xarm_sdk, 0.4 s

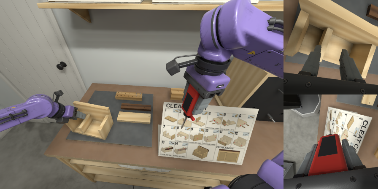R 316 -236 394, 0 -1 -100, 100 0 0, 46. L 568 206 155, 35 -30 -89, -29 -93 20, 40. Base. Head -15 43. Camera 130 -22 655, 70 -20 -68, -27 -96 0
right.set_servo_cartesian([316.4, -236.5, 394.4, -180.0, 0.4, 89.7])
right.set_gripper_position(417)
left.set_servo_cartesian([568.2, 206.1, 154.7, 167.1, -24.3, -12.0])
left.set_gripper_position(364)
base.move(0.0, 0.0, 0.0)
head.move(-15.5, 43.0)

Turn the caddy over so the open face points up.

right.set_servo_cartesian([316.3, -236.8, 395.3, -180.0, 0.4, 89.7])
right.set_gripper_position(329)
left.set_servo_cartesian([565.6, 211.7, 116.3, 179.4, -36.8, -28.6])
